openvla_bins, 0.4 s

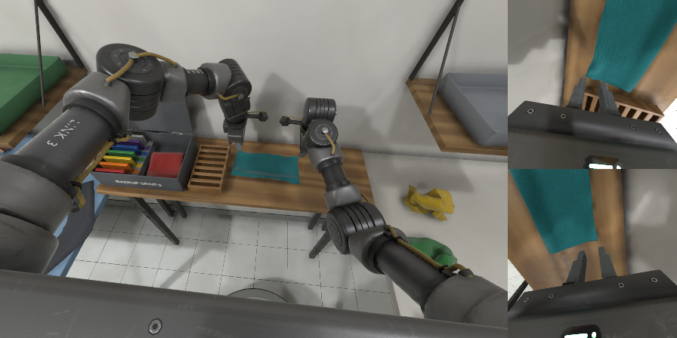R 172 -66 784, -2 43 90, 9 -90 43, 24. L -51 -96 805, 2 43 90, -10 90 -43, 25. Base. Head 6 54. Camera 678, 0 -58 -81

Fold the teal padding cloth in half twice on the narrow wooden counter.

132 139 114 135 125 130 62 136 133 124 130 113 95 107 128 128 128 128 128
